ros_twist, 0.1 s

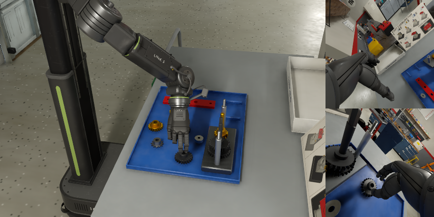R 492 -468 60, 0 -4 -100, 16 -99 4, 31, tips 13 17 104, 20 61 105, 5 62 105, -8 34 56, -18 33 50. L 500 -102 486, 0 0 -100, -100 0 0, 81, tips 13 10 103, 18 -89 104, 3 -90 105, -11 -90 102, -24 -88 86. Base. Camera 644 -1302 797, -20 79 -58, 98 22 -4

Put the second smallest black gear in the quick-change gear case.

right_twist: {linear: {x: -0.003, y: -0.002, z: -0.065}, angular: {x: 0.00, y: 0.00, z: 0.00}}
right_gripper: {position: 0.034}
right_thumb: {thumb_x: -0.001, thumb_y: -0.018, thumb_z: 0.000}
right_index: {index_x: 0.000, index_y: 0.020, index_z: 0.000}
right_middle: {middle_x: 0.000, middle_y: 0.018, middle_z: 0.001}
right_ring: {ring_x: 0.000, ring_y: 0.000, ring_z: 0.000}
right_little: {little_x: 0.000, little_y: 0.000, little_z: 0.000}
left_twist: {linear: {x: 0.000, y: 0.000, z: 0.000}, angular: {x: 0.00, y: 0.00, z: 0.00}}
left_gripper: {position: 0.081}
left_thumb: {thumb_x: 0.000, thumb_y: 0.000, thumb_z: 0.000}
left_index: {index_x: 0.000, index_y: 0.000, index_z: 0.000}
left_middle: {middle_x: 0.000, middle_y: 0.000, middle_z: 0.000}
left_ring: {ring_x: 0.000, ring_y: 0.000, ring_z: 0.000}
left_little: {little_x: 0.000, little_y: 0.000, little_z: 0.000}
cmd_vel: {linear: {x: 0.000, y: 0.000}, angular: {z: 0.00}}
